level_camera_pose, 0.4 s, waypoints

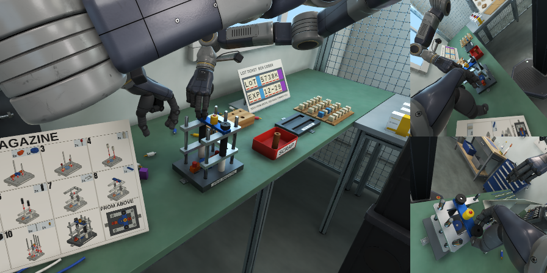R 15 407 826, 0 100 -1, -23 0 -97, 30, tips 16 24 124, 24 70 125, 6 69 125, -10 40 66, -21 40 59. L -95 327 575, 0 100 0, -76 0 -65, 50, tips 16 -15 124, 23 -79 125, 6 -79 125, -10 -40 66, -22 -39 60. Base. Camera 608, 3 52 86, 100 -5 0
R504602456500600499477500403030t500500500i500500500m500500500r500500500l500500500 L476582394500600500424500435050t500500500i500500500m500500500r500500500l500500500 B500500500

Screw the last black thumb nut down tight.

R503601456501600499495499400009t502526491i498487497m500486494r500500497l500500498 L476582393500600500424500435049r500500499
